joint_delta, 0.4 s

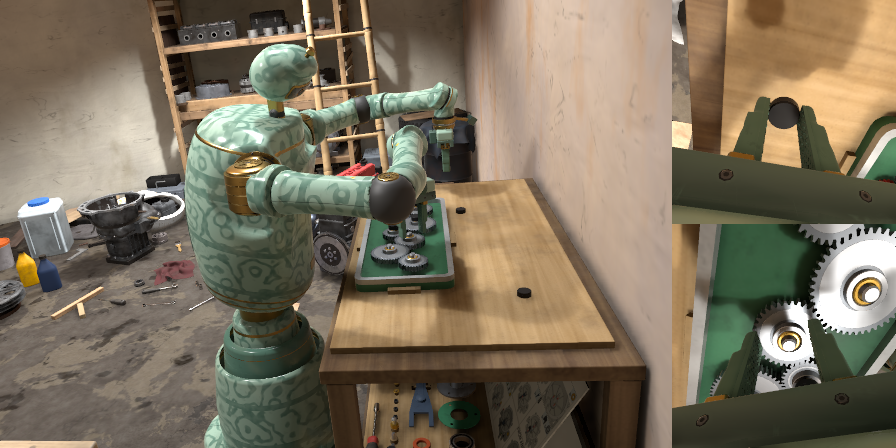R joints 103 26 -85 116 -128 116 -70, 427 -63 79, -1 0 -100, -85 -53 1, 44. L joints 104 65 -83 96 131 -119 71, 528 389 97, 0 0 -100, -1 -100 0, 27. Torso joints 212. Base. Camera 470 -1356 617, -16 92 -36, 99 13 -11

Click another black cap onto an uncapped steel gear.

R529581465423532463304499 L524432473613518516651473 B500500500
